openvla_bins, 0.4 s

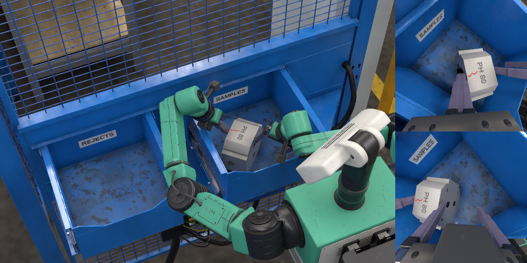R 219 41 1968, -20 27 94, 91 40 8, 79. L 83 -5 1994, 45 36 82, 83 18 -53, 0. Camera 1713, -4 -61 -79

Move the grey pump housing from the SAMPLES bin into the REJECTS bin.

124 125 127 128 128 128 255 132 129 127 128 128 128 0
